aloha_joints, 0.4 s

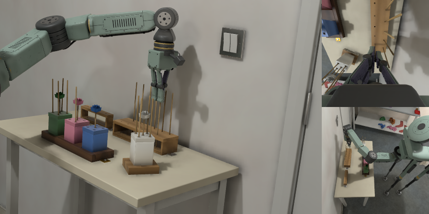R joints -27 111 83 78 70 101 35, 771 -146 182, 0 0 -100, 100 1 0, 3. Torso joints 617. Base. Camera -317 -1263 520, 68 69 -23, 72 -68 8
[-0.469, 1.942, 1.450, 1.362, 1.226, 1.760, 0.608, 0.02, 0.617, 0.000, 0.000, 0.000]

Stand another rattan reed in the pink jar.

[-0.442, 2.011, 1.410, 1.264, 1.188, 1.841, 0.646, 0.00, 0.617, 0.000, 0.000, 0.000]
